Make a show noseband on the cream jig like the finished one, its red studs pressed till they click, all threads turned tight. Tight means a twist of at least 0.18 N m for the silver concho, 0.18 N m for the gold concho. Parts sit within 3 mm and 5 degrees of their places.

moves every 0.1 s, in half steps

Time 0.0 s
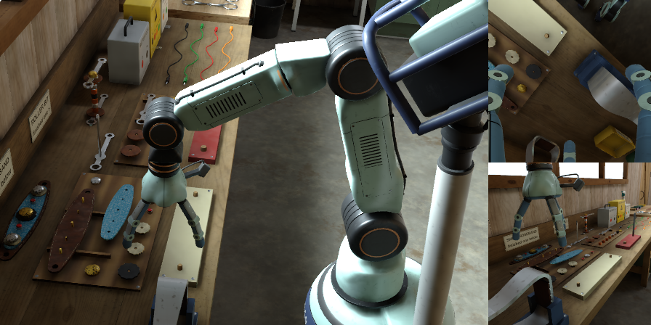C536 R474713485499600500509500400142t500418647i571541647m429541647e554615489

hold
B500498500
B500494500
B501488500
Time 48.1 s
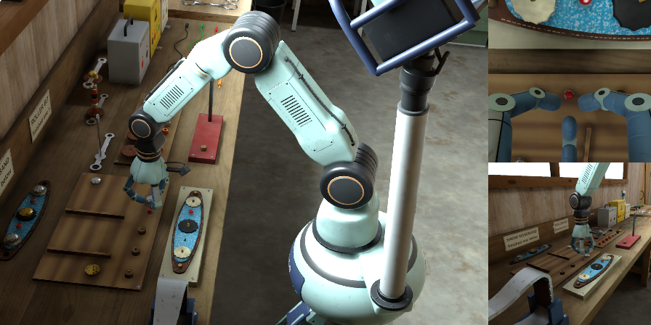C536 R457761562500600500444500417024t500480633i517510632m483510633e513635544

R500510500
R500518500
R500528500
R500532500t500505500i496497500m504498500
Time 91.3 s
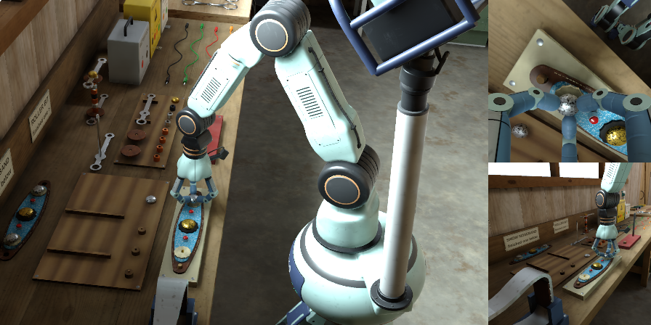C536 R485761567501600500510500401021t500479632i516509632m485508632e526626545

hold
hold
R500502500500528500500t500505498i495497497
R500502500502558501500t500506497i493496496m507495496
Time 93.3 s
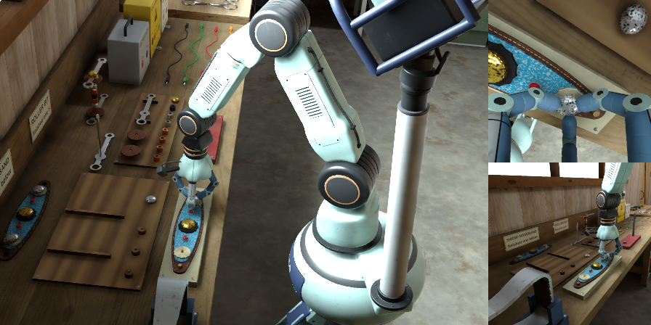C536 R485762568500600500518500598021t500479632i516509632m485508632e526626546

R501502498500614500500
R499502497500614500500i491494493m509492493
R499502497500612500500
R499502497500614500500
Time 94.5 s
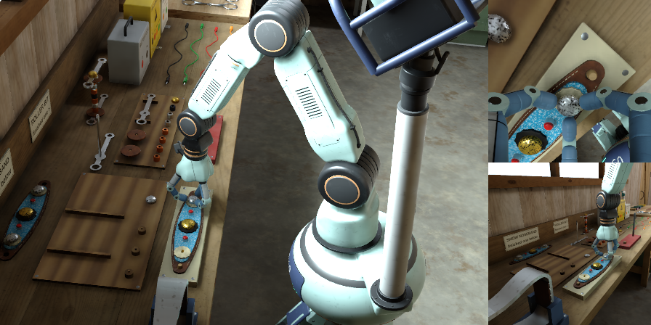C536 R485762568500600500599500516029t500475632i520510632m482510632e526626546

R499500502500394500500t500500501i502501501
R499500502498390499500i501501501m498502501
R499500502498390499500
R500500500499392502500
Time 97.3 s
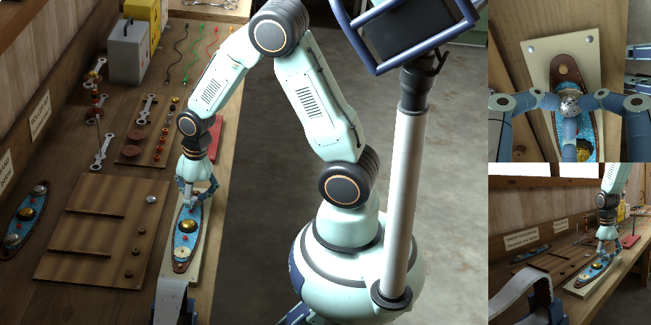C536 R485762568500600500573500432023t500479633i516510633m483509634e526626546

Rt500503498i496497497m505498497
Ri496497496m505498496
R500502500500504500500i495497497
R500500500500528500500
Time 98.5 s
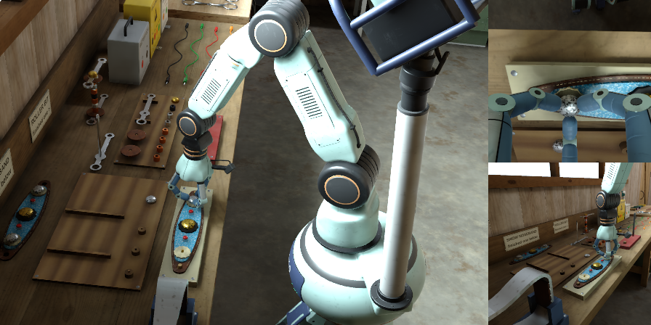C536 R485762568500600500436500423021t500480632i516509632m484509632e526626546

R500502500500610500500
R500502500500608500500
R500502500500610500500
R500502500500610500500
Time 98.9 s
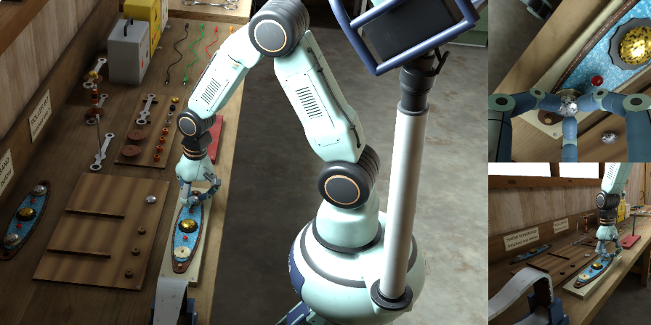C536 R485762568500600500400500493021t500480632i516509632m484509632e526626546

R500502500500610500500
R501502498500610500500
R501502498500610500500
R501502498500608500500
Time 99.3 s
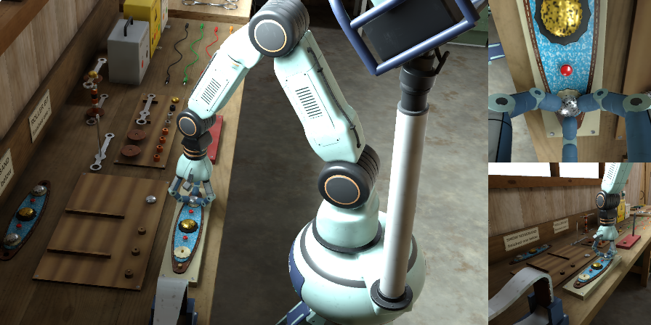C536 R485762568500600500428500569021t500481632i516509632m484509632e526626546

R500502500500608500500
R500502500500608500500
R500502500500610500500
R500502500500608500500
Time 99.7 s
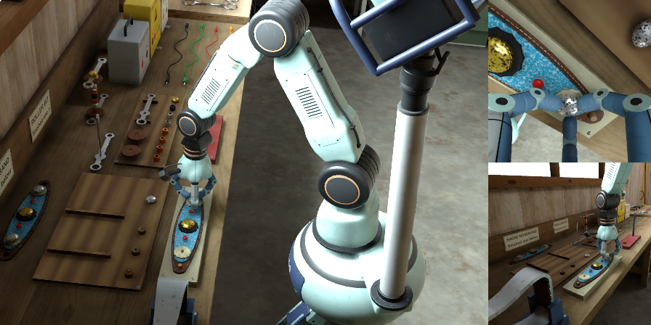C536 R485762568500600500502500600021t500480632i516509632m484509632e526626546

R498502499500610500500
R498502499500610500500t500503498i495499498
R498502499500610500500
R498502499500610500500
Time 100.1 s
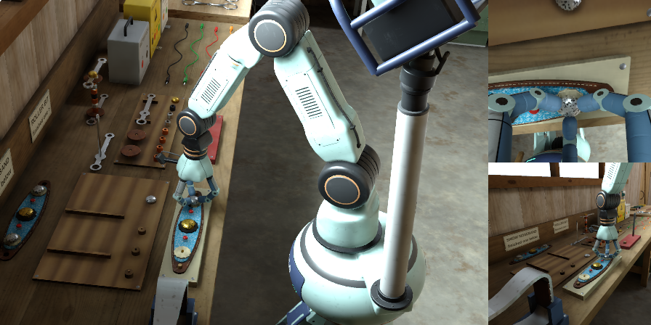C536 R485762568500600500575500567021t500481632i516510632m484510632e526626546

R498502499501610498500
R498502499501610498500i494498497m505496497
R498502499502606501500i495498498m504496498
R498502499502590501500t500501499i498499499m501499499
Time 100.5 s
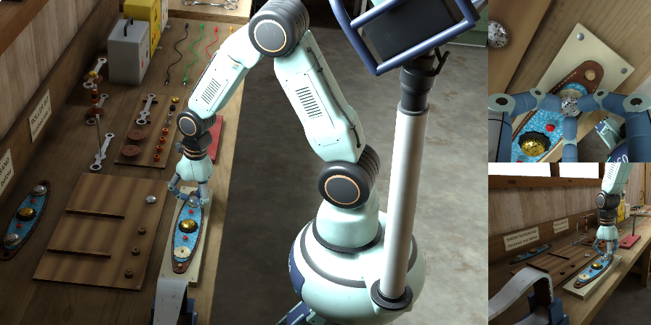C536 R485762568500600500600500494021t500481632i516510632m484510632e526626546

R498502499500566500500t500499500i501500500m499500500
R498502499500514500500t500496500i503502500m497502500
R500502500500458500500t500495500i504503500m496502500
R500502500500416500500t500497500
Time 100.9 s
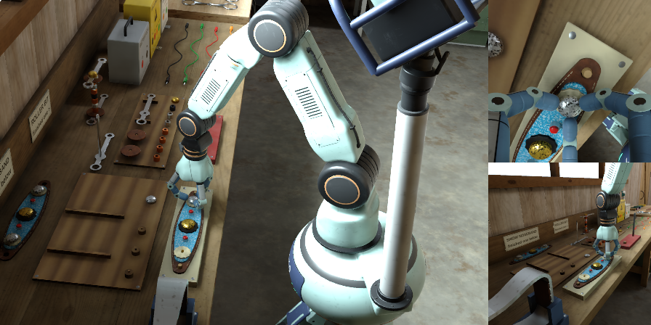C536 R485762568500600500600500498028t500477632i518512632m481511632e526626546

R500500500500394500500m497501500
R500498500500386500500t500499500i502500500
R500500500500384500500t500499501
R500500500498380499500
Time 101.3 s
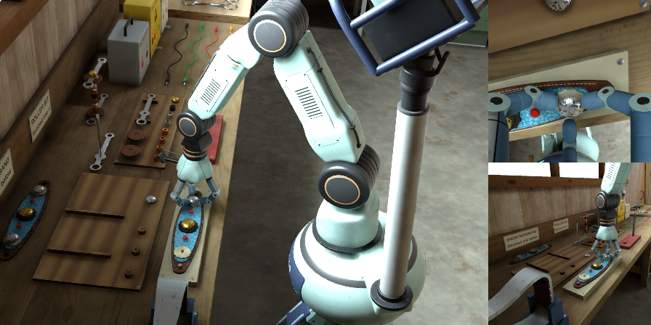C536 R485762568500600500566500575032t500476632i521512632m479512632e526626546

R500500500498384499500
R499500502499382502500
R500500500499382502500
R500500500500384500500
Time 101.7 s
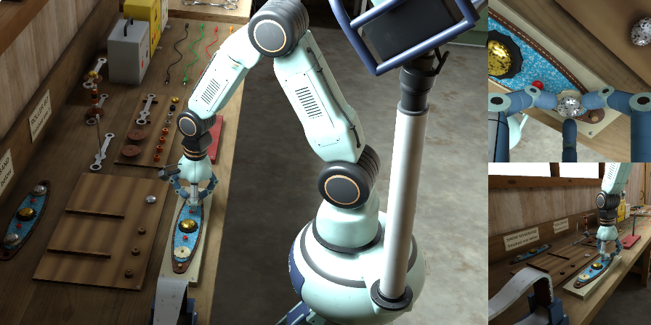C536 R485762568500600500483500599032t500476632i521512632m479512632e526626546

R500500500500384500500
R500500500498384499500
R500500500498384499500
R500500500500382500500
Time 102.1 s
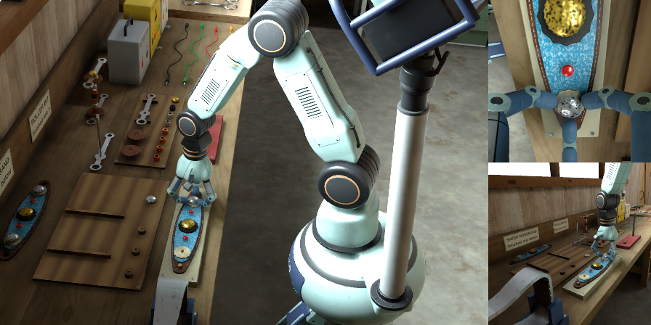C536 R485762568500600500413500550032t500476632i521512632m479512632e526626546

R500500500499382502500
R500500500500382500500
R500500500500380500500
R500500500500384500500
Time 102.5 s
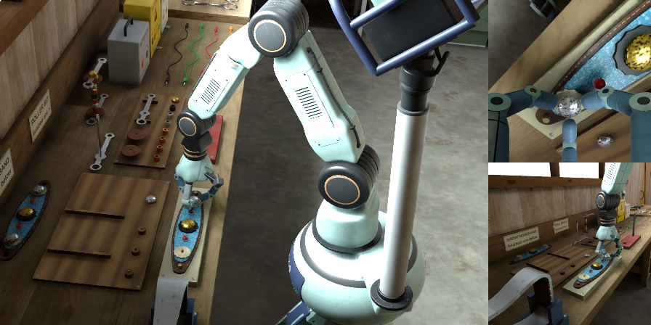C536 R485762568500600500407500464032t500476632i521512632m479512632e526626546

R500500500500382500500
R500500500500382500500
R500500500500382500500
R500500500500384500500
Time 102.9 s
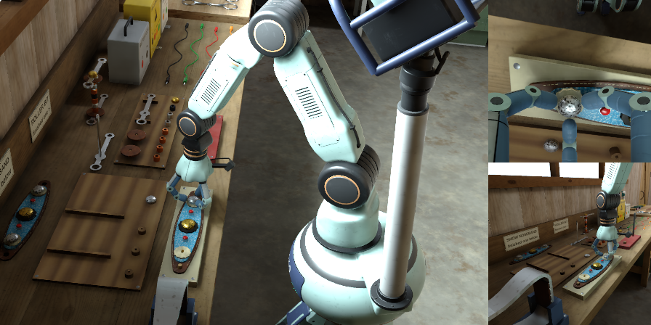C536 R485762568500600500468500405032t500476632i521512632m479512632e526626546

R500500500500382500500
R500500500500382500500
R500500500500384500500t500505500i496498500m504498500
R500500500500404500500
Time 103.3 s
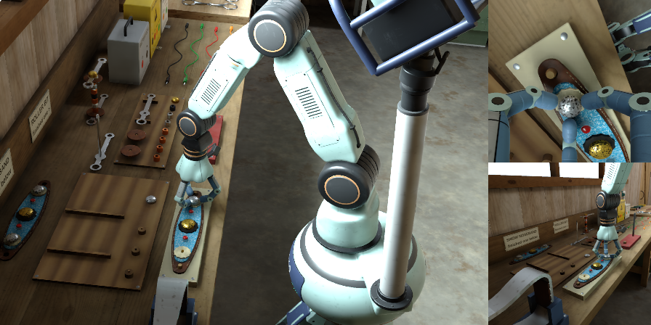C536 R485762568500600500552500414029t500478632i520511632m480511632e526626546

R500500500500430500500t500505500i496498500
R500500500500462500500t500504500i496498500m504498500
Rt500498500i496498500m504498500
Rt500499500i500499500m501500500
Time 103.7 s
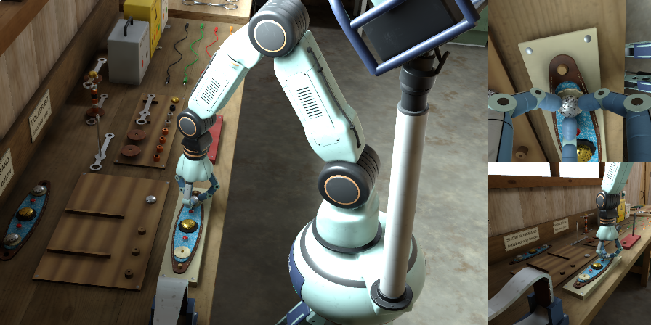C536 R485762568500600500571500429023t500480633i517510633m483509633e526626546

R500502500500500500500t500502498i496497497m504498497
Rm504498497
Rt500504498i495497497m505497497
R500500500500506500500t500503499
R500500500500528500500
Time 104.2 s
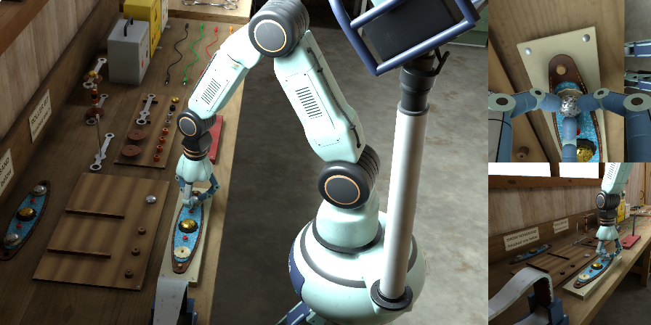C536 R485762568500600500568500426022t500481632i516509632m484509632e526626546

R500502500500554500500
R500502500500584500500
R500502500500606500500
R500502500500616500500
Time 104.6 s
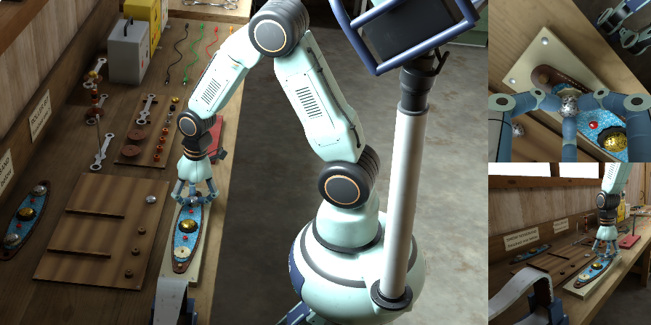C536 R485762568500600500508500400022t500481632i517509632m484509632e526626546

R500502500500616500500
R500502500500620500500
R500502500500618500500
R500502500500618500500
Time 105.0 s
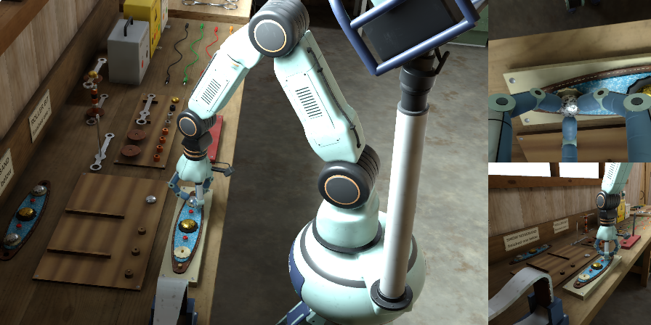C536 R485762568500600500427500432022t500481632i517509632m484509632e526626546

R500502500498616499500
R500502500498618499500
R500502500500616500500
R500502500500618500500
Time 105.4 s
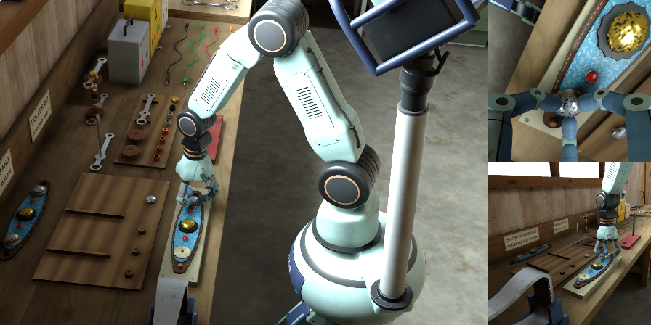C536 R485762568500600500401500513022t500481632i516509632m484509632e526626546

R500502500500618500500
R500502500501618498500
R500502500501618498500
R500502500500618500500
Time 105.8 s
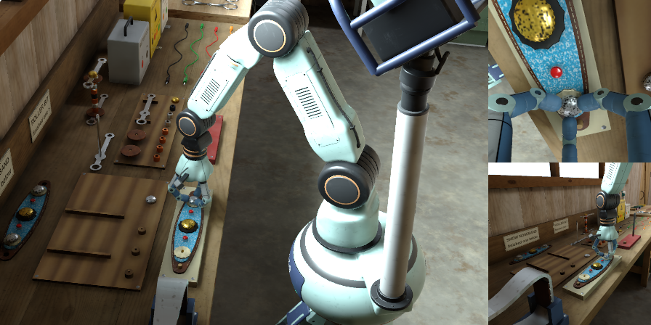C536 R485762568500600500448500586022t500481632i516509632m484509632e526626546

R500502500500618500500
R498502499500616500500
R498502499502618501500
R500502500503618499500
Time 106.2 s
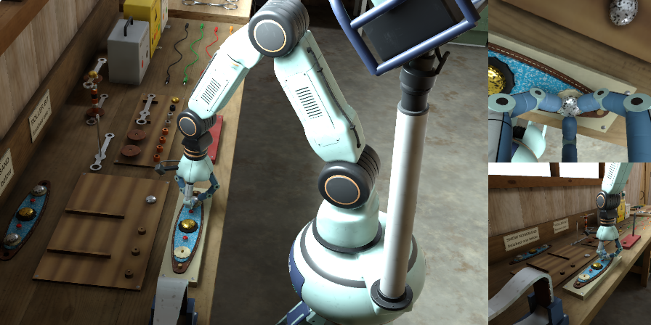C536 R485762568500600500534500594022t500481632i516509632m484509632e526626546

R500502500500618500500
R498502499500618500500
R500502500500620500500
R500502500500618500500
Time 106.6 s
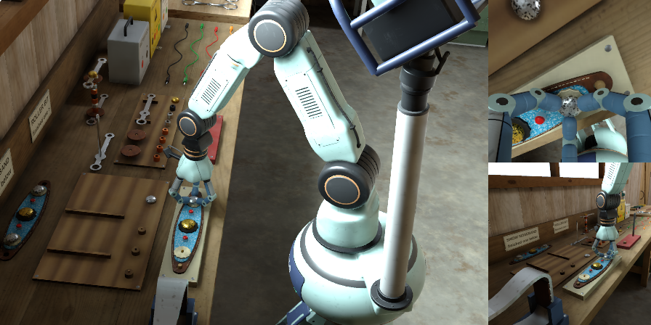C536 R485762568500600500594500534022t500481632i516509632m484509632e526626546

R500502500501614498500t500502499i496499498m503498498
R500502500501596498500t500501500i499500500m501499500
R500502500500568500500t500499500i501501500m499501500
R500502500500512500500t500496500i503502500m497502500
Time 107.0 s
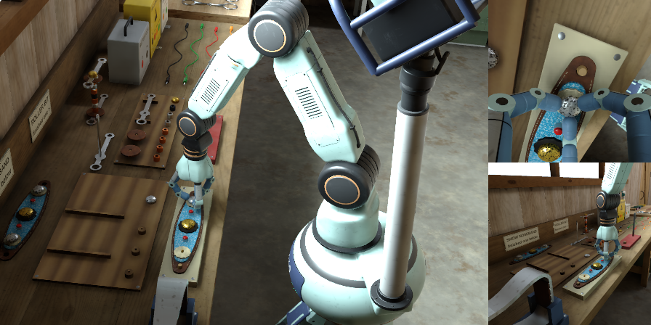C536 R485762568500600500597500474023t500480632i517510632m484510632e526626546

R500502500500460500500t500495500i504502500m496502500
R500502500500418500500
R500500500500398500500
R500500500500390500500i501501500
